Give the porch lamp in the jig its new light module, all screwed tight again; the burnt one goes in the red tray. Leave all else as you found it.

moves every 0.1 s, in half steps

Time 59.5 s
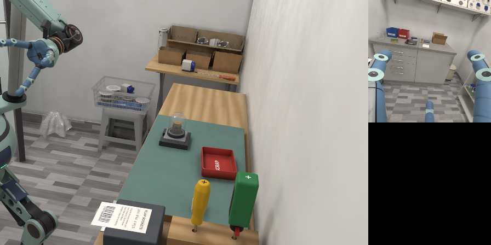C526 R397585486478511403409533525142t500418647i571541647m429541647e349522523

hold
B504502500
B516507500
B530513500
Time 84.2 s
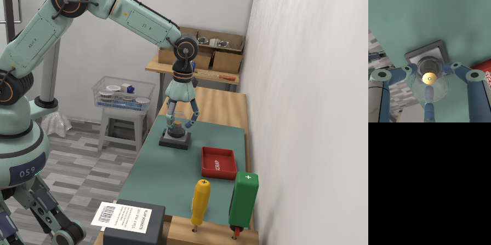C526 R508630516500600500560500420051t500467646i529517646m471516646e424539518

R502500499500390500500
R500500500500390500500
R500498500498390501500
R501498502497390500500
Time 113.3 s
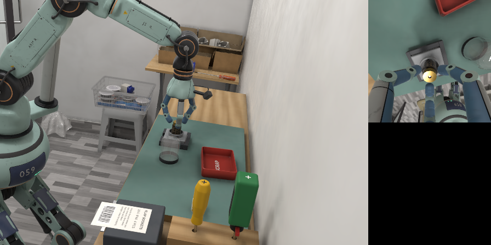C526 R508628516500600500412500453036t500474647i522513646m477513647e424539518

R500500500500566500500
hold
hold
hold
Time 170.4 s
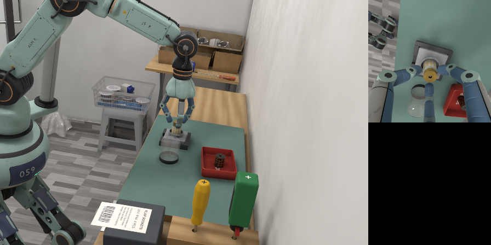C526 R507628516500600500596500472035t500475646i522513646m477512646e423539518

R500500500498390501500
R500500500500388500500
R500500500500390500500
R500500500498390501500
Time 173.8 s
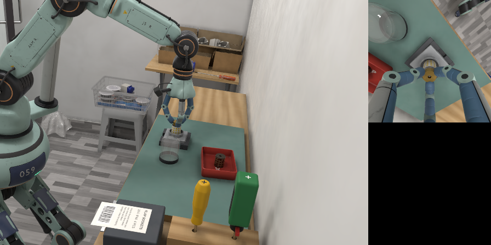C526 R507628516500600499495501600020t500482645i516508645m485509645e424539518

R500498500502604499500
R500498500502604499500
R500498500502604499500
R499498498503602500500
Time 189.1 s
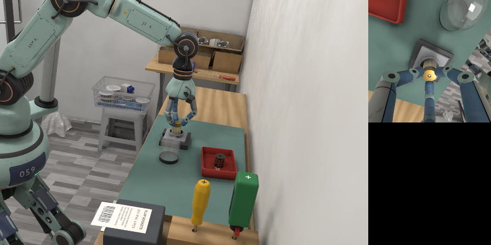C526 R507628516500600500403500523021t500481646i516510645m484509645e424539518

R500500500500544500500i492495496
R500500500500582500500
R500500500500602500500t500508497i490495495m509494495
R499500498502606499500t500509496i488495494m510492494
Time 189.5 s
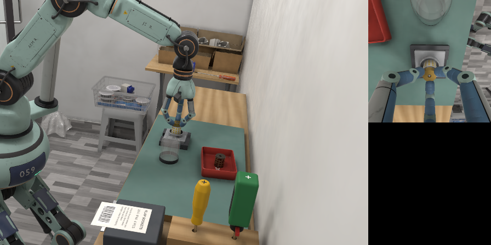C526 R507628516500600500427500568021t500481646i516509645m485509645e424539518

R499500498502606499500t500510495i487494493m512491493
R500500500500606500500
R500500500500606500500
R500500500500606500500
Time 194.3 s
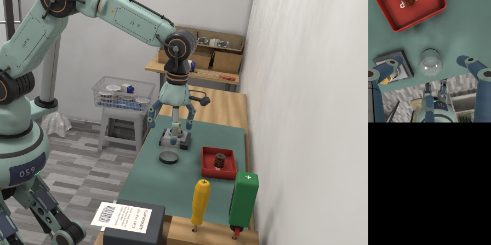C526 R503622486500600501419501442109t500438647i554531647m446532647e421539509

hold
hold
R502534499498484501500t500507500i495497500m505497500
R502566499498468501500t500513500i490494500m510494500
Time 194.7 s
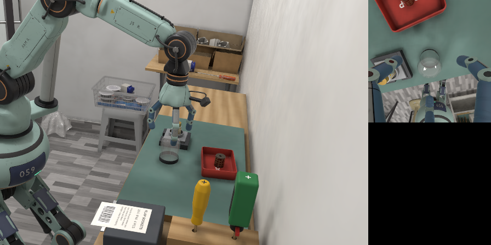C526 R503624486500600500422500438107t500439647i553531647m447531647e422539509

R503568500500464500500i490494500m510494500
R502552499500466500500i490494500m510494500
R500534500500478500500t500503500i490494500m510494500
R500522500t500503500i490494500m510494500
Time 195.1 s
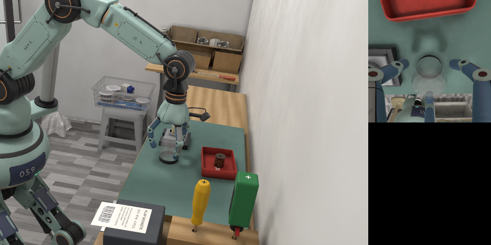C526 R503636486499600500438500421079t500450647i540523647m459523647e425542508

R501510502t500507500i490494500m510494500
Rt500512500i489494500m511494500
R500500500t500512500i490494500m510494500
R500498500t500512500i498499500m501499500
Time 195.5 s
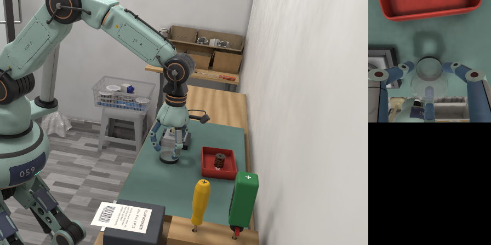C526 R504638486500600500438500421056t500462647i530517647m470517647e425542508

R500488500t500501500i496498499m504499499
R500476500500498500500t500508497i485492494m515493494
R500460503499486498500t500515494i475486489m525486489
R501448507498472501500t500521492i471484485m529484486
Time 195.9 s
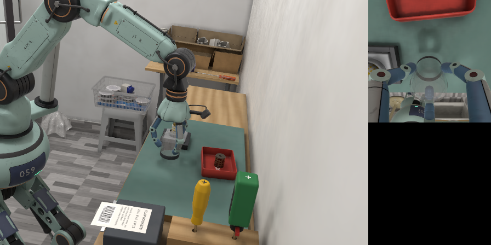C526 R504633486500600500442500419052t500464646i529515646m471516646e423541508

R501442517498466501500i471485486
R504444527500466500500
R504450537501466502500
R505460545501466502500
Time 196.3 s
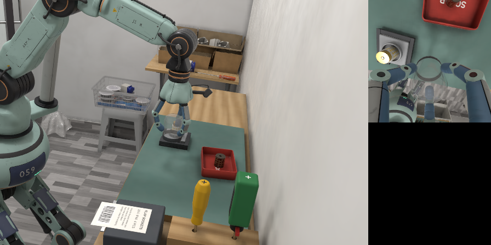C526 R504620492500600499465499406051t500465646i528515646m471516646e421538511

R506472549500466500500
R507480551500464500500
R509484552501466502500
R507486553501466502500
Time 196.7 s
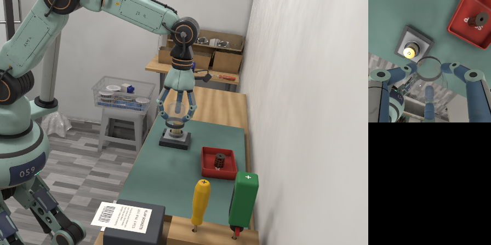C526 R506615503500600499491499400051t500465646i528515646m471516646e420537515

R507490551502466499500
R506494546502466499500
R506502539500466500500i472486487m527484487
R505508532500460500500
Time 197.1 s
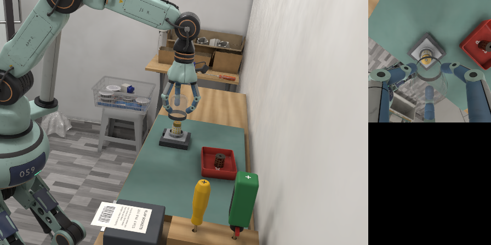C526 R507614513500600500517500401051t500465646i528515646m471516646e421537518

R504508517500434500500
R501502504500414500500
R500500500500440500500
R500500500500476500500
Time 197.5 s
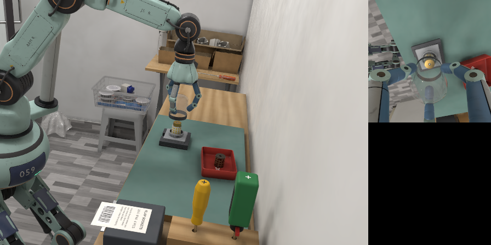C526 R508615516500600500561500421051t500465646i528515646m471516646e421537519

hold
hold
R502524499
R503550497
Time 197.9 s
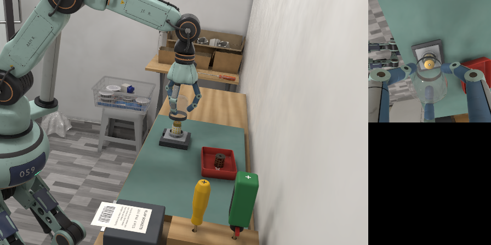C526 R508617516500600500563500422051t500465646i528515646m471516646e421537518

R503556497
R502546499
R499534498
R500524500
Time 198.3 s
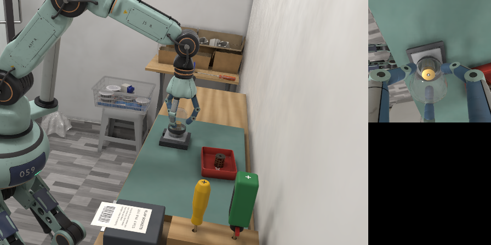C526 R508627515500600500563500422051t500465646i528515646m471516646e424539518

R500516500
R500512500500508500500
R500506500500546500500i472487487m528484487
R500504500500586500500
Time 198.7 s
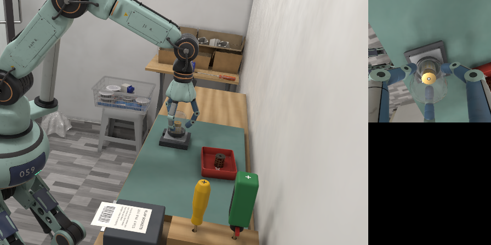C526 R508630515500600500551500414051t500465646i528516646m471516646e425540518

R502504499502606499500
R502504499502610499500
R501504502500610500500
R501504502500610500500
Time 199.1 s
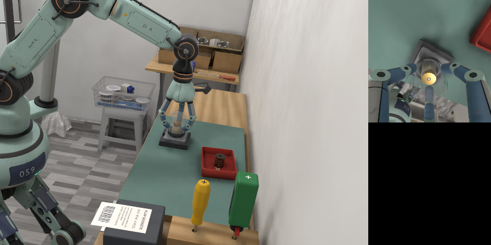C526 R508630515500600500473500404051t500465646i528516646m471516646e425540518

R503504500502610499500
R503504500502612499500
R503504500502612499500
R503504500500602500500
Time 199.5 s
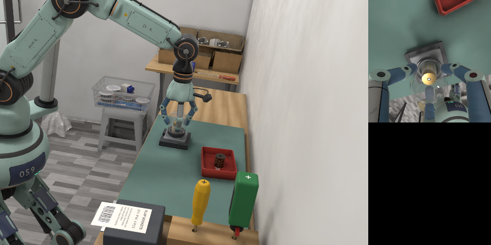C526 R508630515500600500411500454051t500466646i528516646m471517646e425540518

R503502500500566500500
hold
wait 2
Rt500510497i485492495m515491495
R503500500t500501500i499500500m501500500
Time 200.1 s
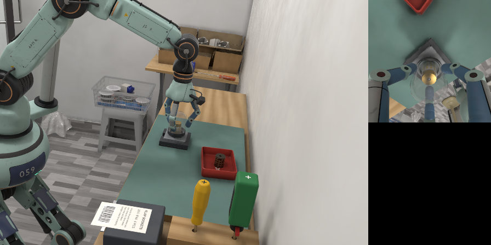C526 R508630515499600500402499481052t500465646i528517646m470517646e425540518

R503500500499496498500t500498500i502501500m498501500
R503500500499486498500t500496500i503502500m497501500
R503500500500448500500t500493500i507503500m495503500
R500500500500410500500t500495501i507503500m495503500
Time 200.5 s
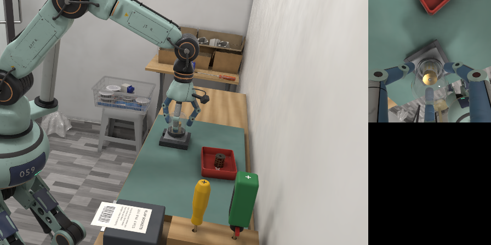C526 R508630515500600500411500455063t500460646i533520647m466520647e425540518

R500500500500394500500t500498501i505502500m497502500
R500500500500392500500i502500500
R500500500498388501500
R500500500498390501500
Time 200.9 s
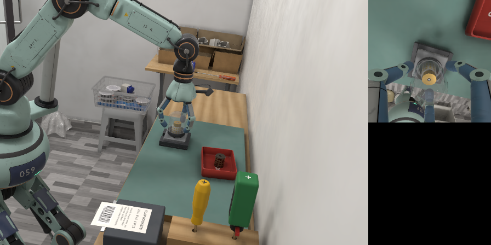C526 R508630515500600500473500404067t500459647i537521647m464521647e425540518

R500500500500392500500
R500500500500390500500
R500500500498390501500i499500500
R500500500498390501500
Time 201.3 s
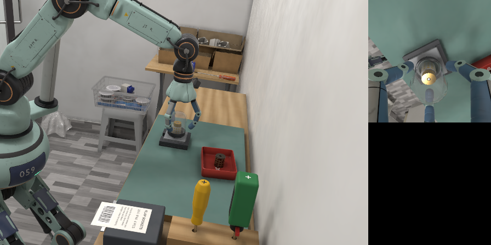C526 R508630515500600500553500415067t500459647i536521647m464521647e425540518

R500500500500392500500
R500500500500390500500
R500500500498390501500
R500500500498390501500
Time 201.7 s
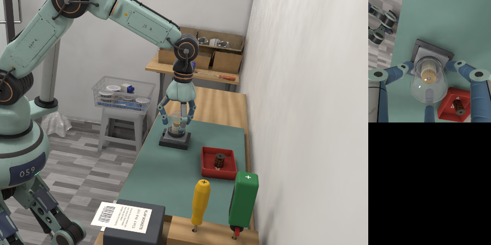C526 R508630515500600500598500482067t500459647i536521647m464521647e424540518

R500500500498392501500
R500500500498392501500
R500500500498390501500
R500500500498390501500
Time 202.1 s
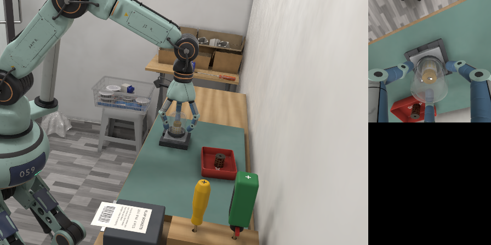C526 R508630515500600499580500560067t500459647i536521647m464521647e425540518

R500500500500390500500
R500500500500390500500
R500500500498388501500
R500500500498390501500
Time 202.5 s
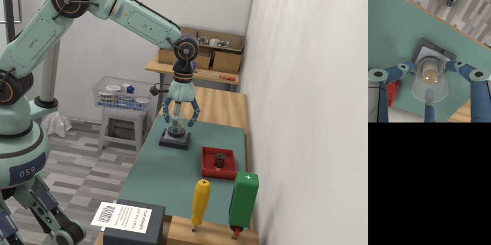C526 R508630515500600500510500600067t500459647i536521647m464521647e424540518

R500500500498390501500
R500500500498390501500
R500500500498390501500
R500500500500390500500
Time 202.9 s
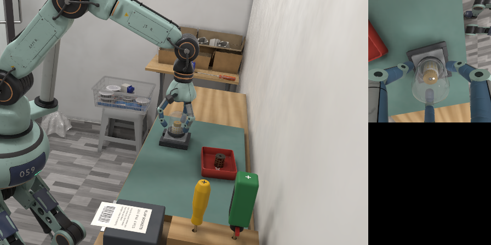C526 R508630515500600500433500574067t500459647i536521647m464521647e425540518

R500500500500390500500
R500500500500396500500
R500500500500436500500
hold
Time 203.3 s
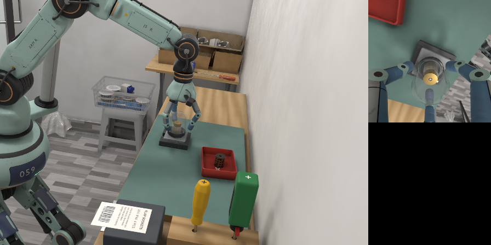C526 R508630515500600500403500523067t500459647i536521647m464521647e425540518

hold
hold
Rt500512500i490494500m510494500
hold
Rt500507500i490495500m510494500
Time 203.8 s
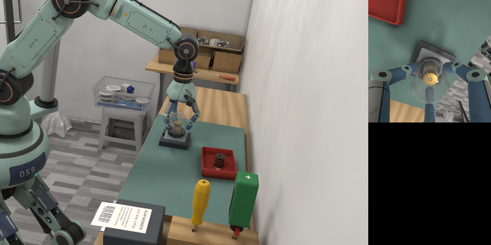C526 R508630515500600500403500524054t500467647i531518647m469518647e425540518

Rt500504498i493496497m507496497
Rt500513494i482490492m518490492
Rt500522491i473485487m527485487
R500500500500524500500i473485487
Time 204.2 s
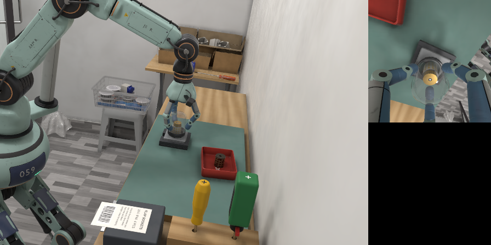C526 R508630515500600500403500526051t500468646i530517646m470518646e425540518

R500498500500568500500
R500498500500600500500t500520492m526484487
R502498499500610500500
R502498499502612499500
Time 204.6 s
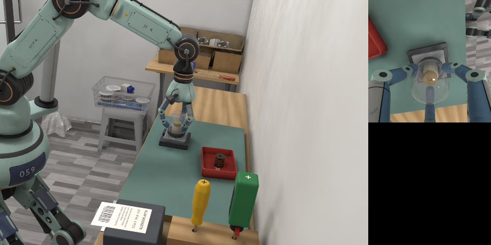C526 R508630515500600500445500584051t500468646i530516646m471518646e425540518

R500500500502612499500
R501498502500612500500
R501498502500610500500i473486487m525483488
R501500502500610497500
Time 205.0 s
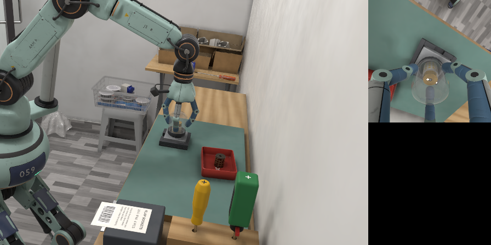C526 R508630515499600500526500597051t500468646i530516646m471518646e425540518

R502500499500612497500
R502498499502612499500
R503498497502610499500
R503500497502612499500
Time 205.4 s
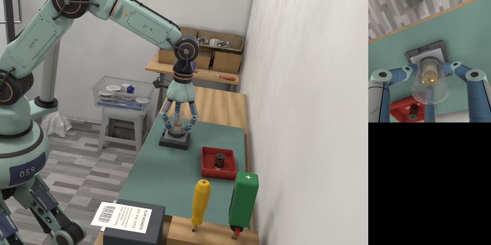C526 R508630515499600500589500546051t500467646i530516646m471517646e425540518

R502500499500612497500i473487488
R503500500499612498500
R504498499502610499500
R503498497500610497500
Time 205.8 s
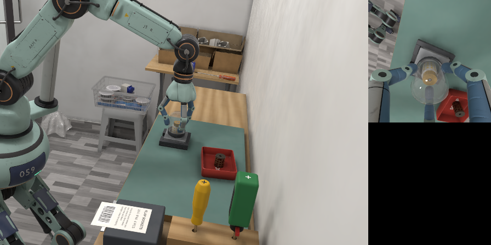C526 R508630515499600500593501464051t500467646i529516646m470516646e425540518

R502500499500612497500
R502500499500610497500
R503498497499610498500
R503498497500612500500
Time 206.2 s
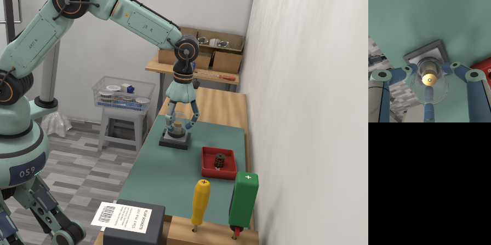C526 R508630516499600500536500407051t500467646i529516646m470516646e425540518

R502498499500612497500
R502500499500610497500
R502500499499610498500
R502498499500612500500
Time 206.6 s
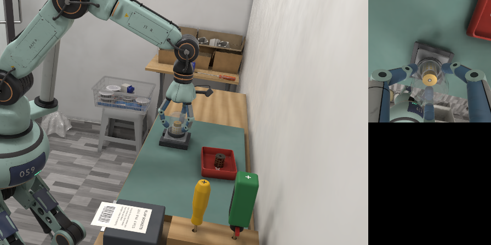C526 R508631516499600500455500411051t500467646i529516646m470516646e425540518

R502498499502610499500
R502498499499612498500
R500498500499610498500
R500500500499584498500
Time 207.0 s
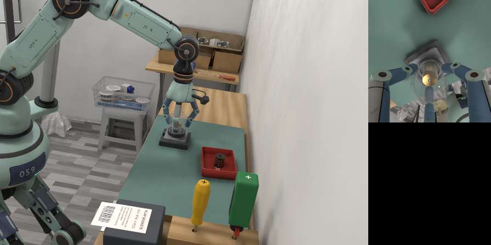C526 R508631515500600500404500472051t500467646i529517646m470517646e425540518

R500500500500542500500
hold
R502498499
hold
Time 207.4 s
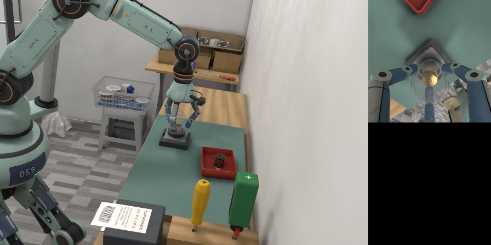C526 R508631515499600500402499481051t500467646i529517646m470517646e425540518

Rt500511497i486493495m514491495
Rt500501500i500500501m501500500
R500500500499498498500t500498500i502501500m499501500
R500500500499494498500t500496500i503502500m497502500
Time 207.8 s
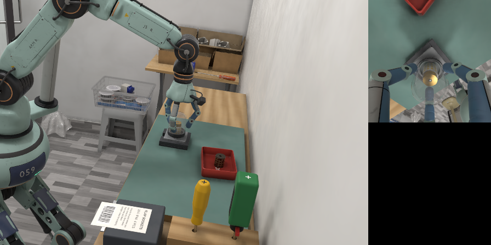C526 R508631515500600499402500480056t500465646i531518647m468518646e425540518

R500500500500468500500t500493500i505503499m496502500
R500500500500428500500t500494500i505502500m496503500
R500500500500400500500m498502500
R500500500498392501500
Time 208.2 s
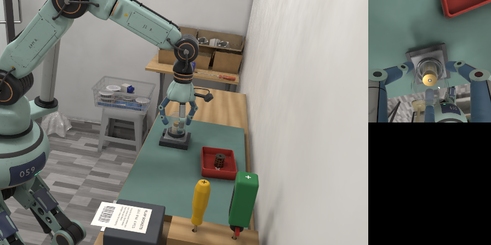C526 R508630515500600500428500430066t500459646i536520647m464521646e425540518

R500500500498390501500
R500500500498388501500
R500500500500388500500
R500500500500390500500
